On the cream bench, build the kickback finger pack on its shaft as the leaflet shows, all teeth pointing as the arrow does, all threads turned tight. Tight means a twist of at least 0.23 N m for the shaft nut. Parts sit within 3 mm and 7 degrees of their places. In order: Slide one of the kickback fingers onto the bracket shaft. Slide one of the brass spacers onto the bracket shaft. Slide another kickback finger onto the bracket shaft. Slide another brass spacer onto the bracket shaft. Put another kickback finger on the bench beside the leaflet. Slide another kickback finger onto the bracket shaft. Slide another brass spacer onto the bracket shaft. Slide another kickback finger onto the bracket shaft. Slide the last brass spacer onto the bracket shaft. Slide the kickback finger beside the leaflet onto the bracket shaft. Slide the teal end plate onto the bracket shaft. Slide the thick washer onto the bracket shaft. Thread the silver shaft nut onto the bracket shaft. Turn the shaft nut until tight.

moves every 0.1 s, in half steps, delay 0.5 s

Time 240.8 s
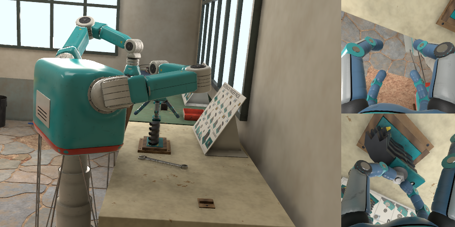C513 R489606659500600500510500600013t500487610i592500612m500513610r409500613e526551596 L456587706499600500592501462064t500539623i538500623m500461623r461500623e392518738

R498496500500618502500i495500503r504500503
R498496500500618502500i498500501
R498498500502618500500i498500501r499500500e496478498
R498498498502618500500
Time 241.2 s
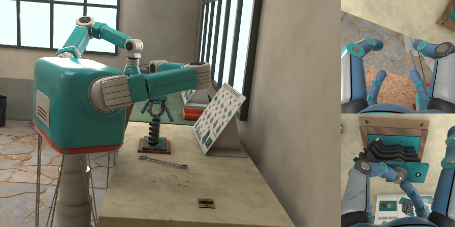C513 R489606659500600501580499561013t500487610i585500617m500513611r415500617e526548596 L456587706499600500592501462064t500539623i538500623m500461623r461500623e392518738

R496496498502618502500
R496496500500618502500i498500501
R498496500500618502500
R496496500502618500500
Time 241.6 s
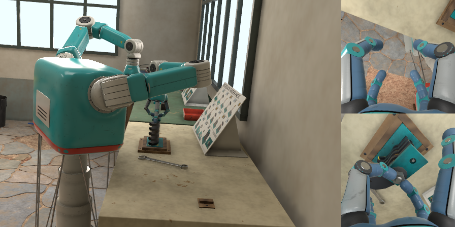C513 R489607659500600500598500478013t500487611i582500619m500513611r418500619e525545596 L456587706499600500592501462064t500539623i538500623m500461623r461500623e392518738

R496496500502618500500
R498496500500618502500i498500501
R498498500500618502500
R498498500500618500500e490474501
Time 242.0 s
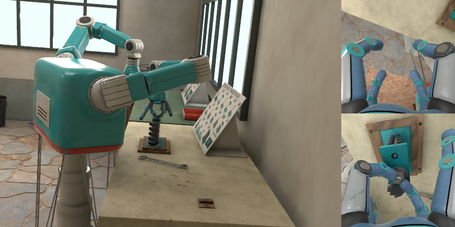C513 R489607659500600500546500411013t500487610i580500620m500513611r417500619e524541596 L456587706499600500592501462064t500539623i538500623m500461623r461500623e392518738

R498496500502618500500
R496496500502618500500
R496496500500618502500
R496498500500616502500
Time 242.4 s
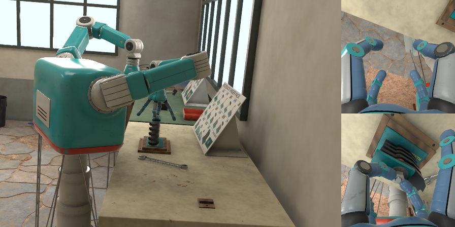C513 R489607659500600500461500408013t500487610i578500621m500513611r417500619e523538596 L456587706499600500592501462064t500539623i538500623m500461623r461500623e392518738

R496498500500616500500
R496496500500618500500
R498496500502592502500
R498496500502546502500
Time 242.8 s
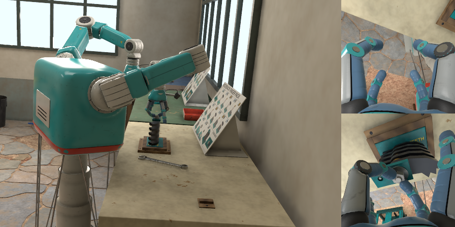C513 R489607659500600500404500472012t500487611i578500621m500513611r417500619e521533596 L456587706499600500592501462064t500539623i538500623m500461623r461500623e392518738

R498498500500512500500t500507496i499500500
hold
hold
Rt500504498m500496498r499500499
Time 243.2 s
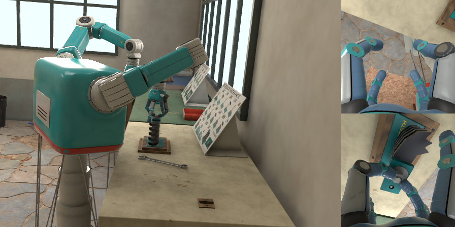C513 R489607659500600500413500549012t500486611i578500621m500512611r417500619e518528596 L456587706499600500592501462064t500539623i538500623m500461623r461500623e392518738

Rt500500499m500499500r499500500
Rt500498500m500501500
Rt500497500m500503500r499500499
R498498498t500496500m500505500
Rt500496500i506500497m500506500r496500497
Ri511500494r491500494
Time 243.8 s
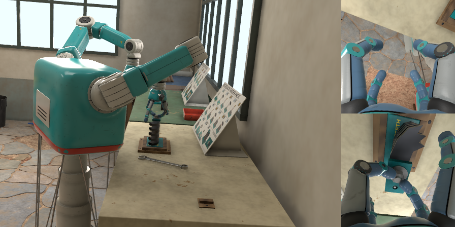C513 R489607659500600500416500554013t500486611i577500621m500512611r418500620e518528596 L456587706499600500592501462064t500539623i538500623m500461623r461500623e392518738

Rt500499500i511500493r489500492
R498496500500474500500i511500493r491500493
R498496500500428498500i510500493
R500498498500394498500i508500494
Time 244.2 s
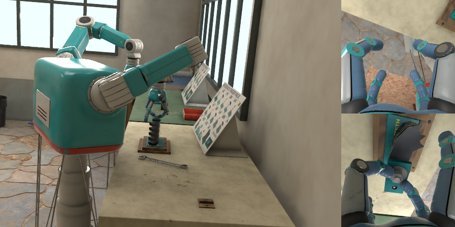C513 R489607659500600500416500554022t500481611i578500621m500516611r417500619e518528596 L456587706499600500592501462064t500539623i538500623m500461623r461500623e392518738

R500498498498384498500r497500497
R500498498498382498500
R498498500500382498500r498500498
R498498500500382500500r495500496
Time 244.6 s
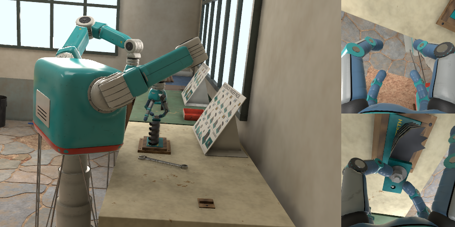C513 R488606659500600501405500531025t500480611i592500612m500519611r408500612e519529596 L456587706499600500592501462064t500539623i538500623m500461623r461500623e392518738

R500498498498382498500e506514498
R500498498500382498500
R498498500500382498500
R498498498500382498500
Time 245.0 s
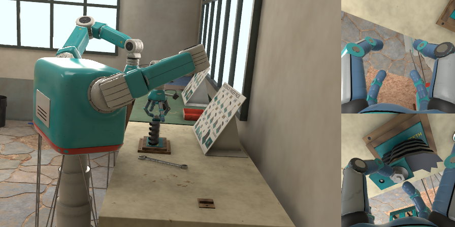C513 R489607659500600500415501448025t500480611i596500609m500519611r409500613e522535596 L456587706499600500592501462064t500539623i538500623m500461623r461500623e392518738

R498498498498382498500
R500496500498382498500
R498498500498384500500
R498498498500384500500
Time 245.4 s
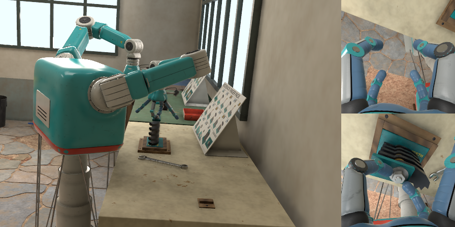C513 R489607659500600501486501401025t500480611i596500609m500519611r404500609e523539596 L456587706499600500592501462064t500539623i538500623m500461623r461500623e392518738

R498498500500382498500
R500498498500382498500
R498498500498382498500
R500498500498382498500e502510500
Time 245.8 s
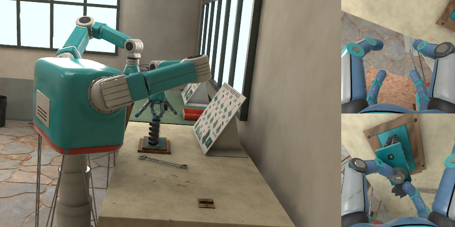C513 R489607659500600500567500425025t500480611i596500609m500519611r404500609e525543596 L456587706499600500592501462064t500539623i538500623m500461623r461500623e392518738

R498498500498382500500
R498496498500382500500
R498496498500382498500
R500498498498382498500
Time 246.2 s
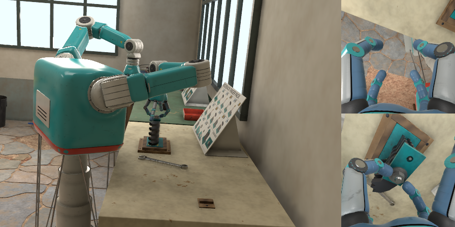C513 R489607659500600501600500503025t500480611i596500609m500519611r404500609e526547596 L456587706499600500592501462064t500539623i538500623m500461623r461500623e392518738

R498498500498382498500
R498498500500408500500
R498498498500454500500
hold
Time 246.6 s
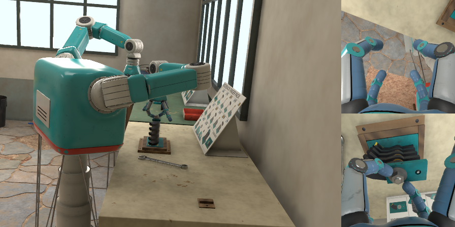C513 R489607659500600501562499579025t500480611i596500609m500519611r404500609e526549596 L456587706499600500592501462064t500539623i538500623m500461623r461500623e392518738

hold
Rt500505500m500496501
hold
Rt500505500m500495500
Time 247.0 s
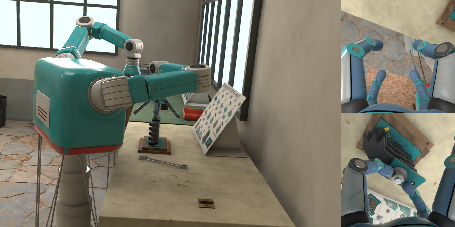C513 R489607659500600500502500600025t500480611i596500609m500519611r404500609e526551596 L456587706499600500592501462064t500539623i538500623m500461623r461500623e392518738

Rt500505500m500494500
Rt500504500m500494500
Rt500500499m500498499
Rt500502497i499500501m500495495r501500501
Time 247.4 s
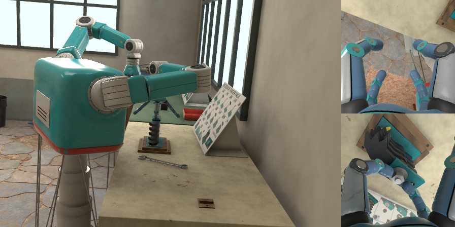C513 R489607659500600500502500600020t500484611i596500609m500517612r404500609e526551596 L456587706499600500592501462064t500539623i538500623m500461623r461500623e392518738

Rt500505495i496500503m500491492r504500503
R500498500500508500500t500506496i494500505m500490493r506500505
R500496498500548500500t500506496r506500504e498488500
R498496498500592500500i495500504r505500504
R498496498502614500500i495500504r506500504
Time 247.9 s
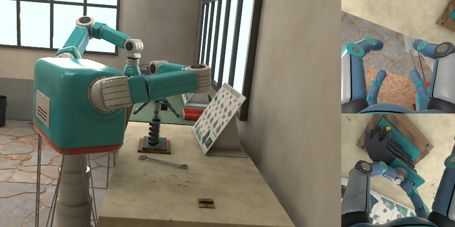C513 R488606659500600501502499600014t500486612i596500609m500514612r404500609e526551596 L456587706499600500592501462064t500539623i538500623m500461623r461500623e392518738

R498496500502618502500i494500504r506500504
R498496500502618502500
R498498500500618500500r506500503
R498498498500618500500i497500502r506500503
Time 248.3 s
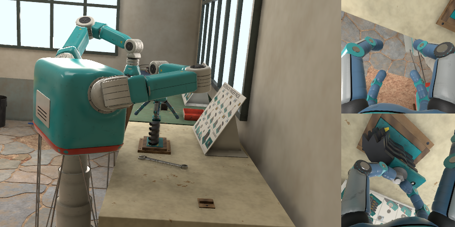C513 R489607659500600500526500596013t500487610i591500613m500513611r410500614e526549596 L456587706499600500592501462064t500539623i538500623m500461623r461500623e392518738

R498496498502618502500i496500502r506500503
R498496498502618502500i497500502r505500503
R498496500502618500500e496482500
R498496500500618500500i498500501r503500501
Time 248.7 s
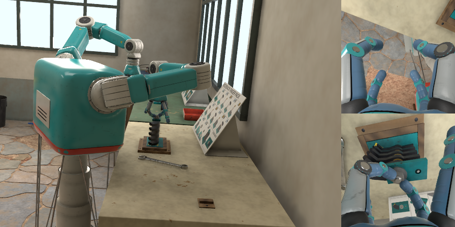C513 R489607659500600500591500542013t500487610i584500618m500513611r416500618e525547596 L456587706499600500592501462064t500539623i538500623m500461623r461500623e392518738

R498496500502618502500i499500500r501500500
R498498500502618502500
R498498500502618500500i499500500e494478500
R496496500500618500500i497500501
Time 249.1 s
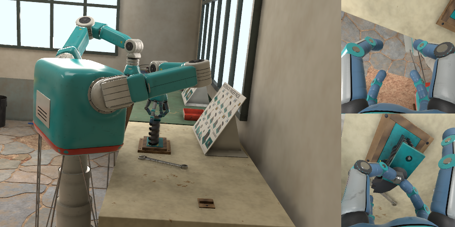C513 R489607659500600500590500457013t500487610i581500620m500513611r423500621e525544596 L456587706499600500592501462064t500539623i538500623m500461623r461500623e392518738

R496496500500618502500
R498496500502618502500i497500501r501500500
R498496500502618500500
R496496500500618500500
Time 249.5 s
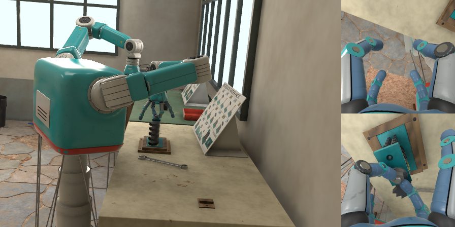C513 R489607659500600501525501403012t500487610i580500620m500513611r424500622e524540596 L456587706499600500592501462064t500539623i538500623m500461623r461500623e392518738

R496496500500618502500
R496498500502618502500e488474501
R496498500502618502500
R496496500500616502500
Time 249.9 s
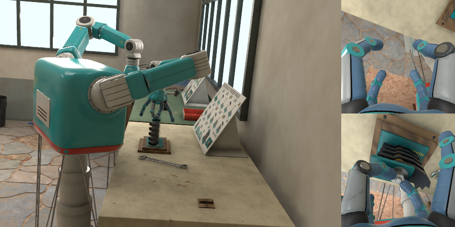C513 R489607659500600501442501419012t500487610i576500621m500513611r425500622e523536596 L456587706499600500592501462064t500539623i538500623m500461623r461500623e392518738

R496496500500608502500
R498498500500570500500
R498498500500526500500
hold
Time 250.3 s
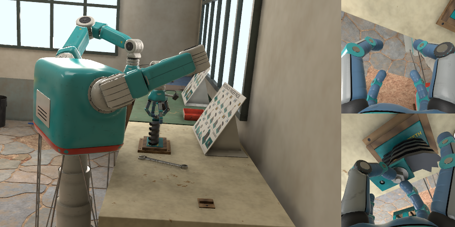C513 R489607659500600501400500493012t500487611i575500622m500513611r425500622e520531596 L456587706499600500592501462064t500539623i538500623m500461623r461500623e392518738

hold
R496498500500500500500t500503498m500495497
Rt500499500m500499500
Rt500498500m500502500
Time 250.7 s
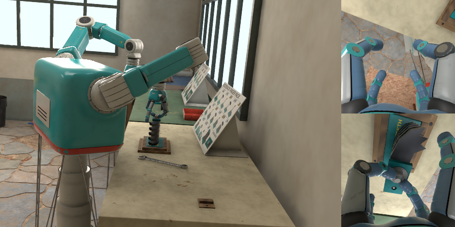C513 R489607659501600500415500553012t500487611i575500622m500512611r425500622e518528596 L456587706499600500592501462064t500539623i538500623m500461623r461500623e392518738

R498496500t500498500m500503500
Rt500497500m500505500
Rt500496499i506500497m500505500r494500497
Ri511500494m500504500r487500493
Rt500499500i515500491r487500493
R500498498500474500500i513500492r486500491
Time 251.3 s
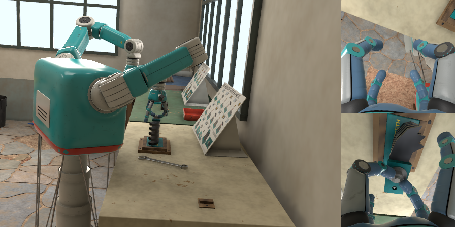C513 R489607659500600500416500554015t500484611i575500622m500513611r425500622e518528596 L456587706499600500592501462064t500539623i538500623m500461623r461500623e392518738

R500498498500428498500i511500493r490500493
R500498498500394498500r492500494
R498498500498384498500i503500497
R498498500498384498500i502500498
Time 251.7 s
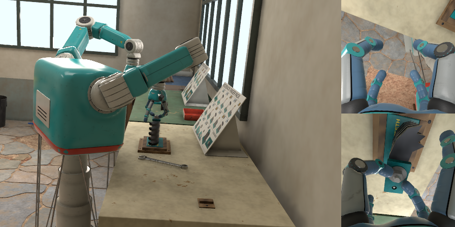C513 R489607659500600500416500554024t500480610i582500618m500518611r418500618e518528596 L456587706499600500592501462064t500539623i538500623m500461623r461500623e392518738

R498498498500382498500i503500497
R500498498500382500500
R500498498498382498500
R498498500498384498500e506514498
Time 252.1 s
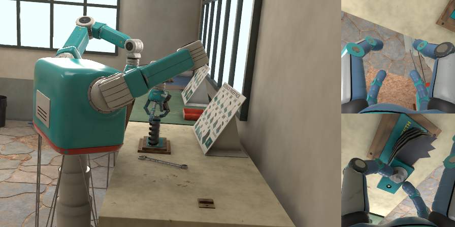C513 R489607659500600501400500500024t500481611i594500610m500519611r405500610e521533596 L456587706499600500592501462064t500539623i538500623m500461623r461500623e392518738

R498496500500382498500
R498498498500382498500
R498498498500382500500
R500498500498382500500
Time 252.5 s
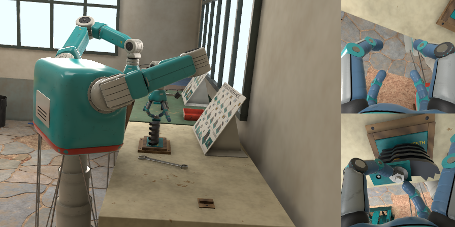C513 R489607659500600500436500423024t500481611i594500611m500519611r404500609e523538596 L456587706499600500592501462064t500539623i538500623m500461623r461500623e392518738

R500498500498382498500
R498498498500382498500
R498498498500384498500
R498498498500382498500e502508500
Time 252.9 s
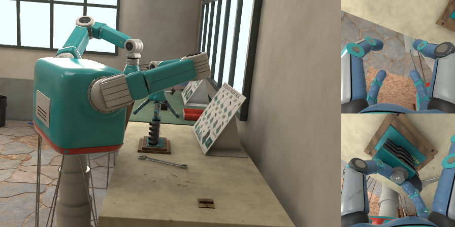C513 R489607659500600501518501402024t500481611i594500611m500519611r404500609e524541596 L456587706499600500592501462064t500539623i538500623m500461623r461500623e392518738

R498498500498382500500
R498498500498382500500
R498498500500382498500
R500496500500382498500
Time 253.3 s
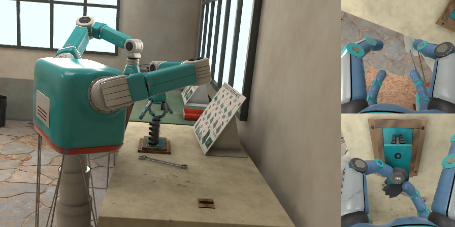C513 R489607659500600501587500451024t500481611i594500611m500519611r404500609e525545596 L456587706499600500592501462064t500539623i538500623m500461623r461500623e392518738

R498496498498382498500
R498498498498382498500
R498498500500384500500
R500498500500410500500
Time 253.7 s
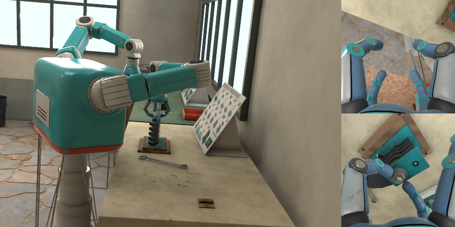C513 R489607659500600500594500535024t500481611i594500611m500519611r404500609e526548596 L456587706499600500592501462064t500539623i538500623m500461623r461500623e392518738

R500498498500454498500
hold
hold
hold
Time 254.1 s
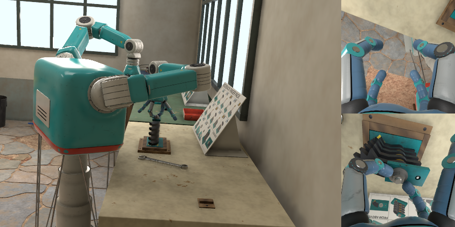C513 R488607659500600500533499594024t500481611i594500611m500519611r404500609e526550596 L456587706499600500592501462064t500539623i538500623m500461623r461500623e392518738

Rt500505500i502500498m500495500
hold
Rt500505500
Rt500504500m500495500
